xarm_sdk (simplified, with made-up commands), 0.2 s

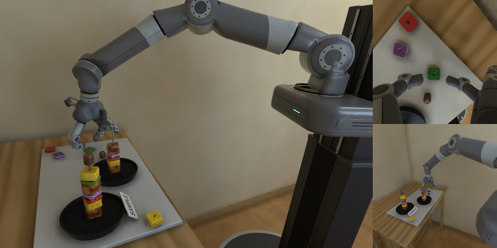R 797 -158 46, 11 -10 -99, -46 -89 4, 48, tips 0 -37 158, 30 122 159, 0 35 161, -30 124 157. Base. Camera 548 671 443, -13 -93 -35, -99 11 7
arm.set_servo_cartesian([796.8, -158.3, 45.7, 177.9, -7.9, -27.3])
arm.set_gripper_position(269)
arm.move_thumb(0.0, -36.8, 157.7)
arm.move_index(30.3, 122.4, 159.1)
arm.move_middle(0.0, 34.7, 160.7)
arm.move_ring(-30.3, 124.3, 157.1)
base.move(0.0, 0.0, 0.0)

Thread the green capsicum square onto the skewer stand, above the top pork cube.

arm.set_servo_cartesian([796.9, -158.4, 21.5, 177.9, -8.0, -27.5])
arm.set_gripper_position(272)
arm.move_thumb(0.0, -37.5, 157.9)
arm.move_index(30.3, 125.9, 155.6)
arm.move_middle(0.0, 34.8, 160.6)
arm.move_ring(-30.3, 124.4, 157.5)
base.move(0.2, 0.0, 0.0)
